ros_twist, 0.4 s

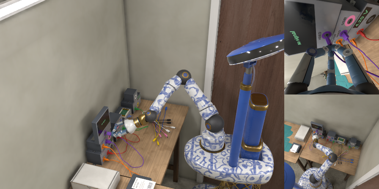R 649 155 1033, 86 29 -42, -50 32 -80, 0, tips 0 -7 145, 6 1 148, -6 1 148. Base. Camera 140 1453 2189, 20 -82 -54, -98 -21 -4

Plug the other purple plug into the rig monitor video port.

twist: {linear: {x: 0.001, y: 0.004, z: -0.001}, angular: {x: -0.71, y: 0.08, z: 0.03}}
gripper: {position: 0.008}
thumb: {thumb_x: 0.000, thumb_y: 0.000, thumb_z: 0.000}
index: {index_x: 0.000, index_y: 0.000, index_z: 0.000}
middle: {middle_x: 0.000, middle_y: 0.000, middle_z: 0.000}
cmd_vel: {linear: {x: 0.000, y: 0.000}, angular: {z: 0.000}}
